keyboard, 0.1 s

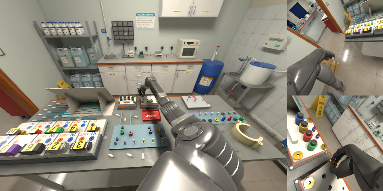R -15 562 733, 1 100 0, -58 0 82, 16, tips 16 31 124, 24 62 125, 6 62 125, -10 40 63, -21 39 57. L -550 153 -295, 0 100 0, 75 0 -67, 96, tips 15 12 123, 21 -106 124, 4 -106 125, -13 -107 122, -28 -104 102. Base. Head -48 38. Camera 639, 0 61 79, 100 0 0

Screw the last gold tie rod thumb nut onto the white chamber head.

R> s1 e11 x15 thumb -1 1 0 index 0 -1 0 ring 0 0 -1 little 0 0 -1 L> s1
